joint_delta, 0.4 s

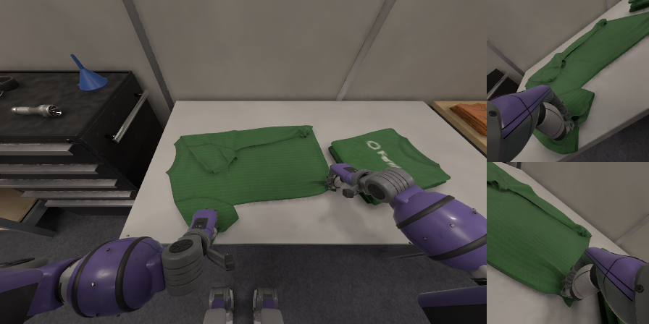R joints 12 54 -13 110 36 -49 23, 424 -322 816, 1 0 -100, 99 11 1, 0, tips 15 39 125, 21 51 126, 4 51 126, -12 47 122. L joints 35 45 -79 137 -15 -90 84, 264 96 816, 1 0 -100, -100 -3 -1, 0, tips 18 -46 121, 19 -59 126, 5 -53 124, -13 -51 122. Torso joints 478. Base. Head 0 54. Camera 134 0 1359, 59 0 -81, 0 -100 0

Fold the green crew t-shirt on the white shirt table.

R501502501502503497501500t505538481i498477489m501490494 L522504500510524490498500t502477488i501521491m500506497r500499500 T499 B500500500
